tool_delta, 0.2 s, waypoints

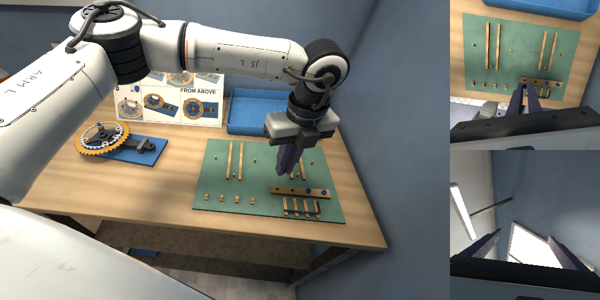R 134 -525 206, -41 -32 85, 15 90 41, 128. L 147 390 290, 1 100 1, 98 -1 18, 12. Base. Head 22 48. Camera 1359, 0 74 67, 100 0 0

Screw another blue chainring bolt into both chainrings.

R500500500500500500500 L520456495501499483495 B500500500
